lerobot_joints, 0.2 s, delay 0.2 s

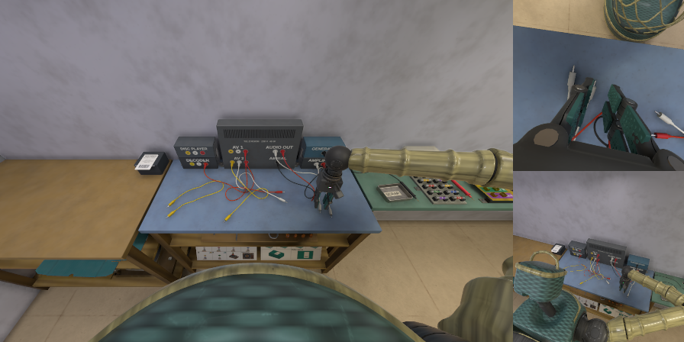R joints 106 63 60 128 -89 -75 -109, 545 -279 65, -9 1 -100, 17 99 0, 26. Torso joints 584. Base. Head 0 46. Camera 131 -1 684, 70 0 -72, 0 -100 0
{"j1.pos": 106.3, "j2.pos": 63.4, "j3.pos": 59.5, "j4.pos": 127.7, "j5.pos": -88.7, "j6.pos": -75.1, "j7.pos": -108.6, "grip.pos": 23, "t1.pos": 584.1, "forward.pos": 0.0, "left.pos": 0.0, "turn_left.pos": 0.0, "pan.pos": -0.2, "tilt.pos": 45.9}

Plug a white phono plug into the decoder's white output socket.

{"j1.pos": 104.8, "j2.pos": 64.2, "j3.pos": 59.8, "j4.pos": 127.1, "j5.pos": -89.3, "j6.pos": -74.8, "j7.pos": -108.3, "grip.pos": 23, "t1.pos": 582.7, "forward.pos": 0.0, "left.pos": 0.0, "turn_left.pos": 0.0, "pan.pos": -0.2, "tilt.pos": 45.9}
